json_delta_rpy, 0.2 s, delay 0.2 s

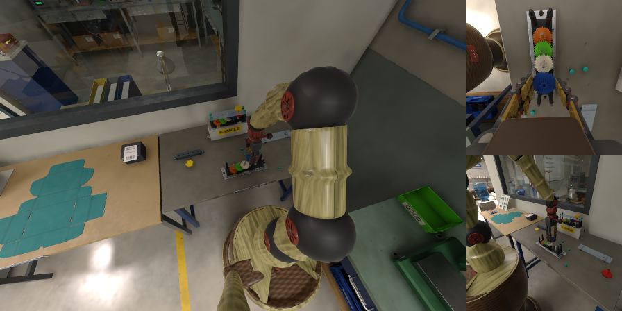R 468 -77 126, 0 0 -100, 100 -3 0, 51. Base. Camera 42 170 891, 51 -17 -84, -31 -95 0

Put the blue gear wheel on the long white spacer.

{"arm": {"position": {"x": -0.4, "y": -0.1, "z": 0.2}, "grip": 0.32}}
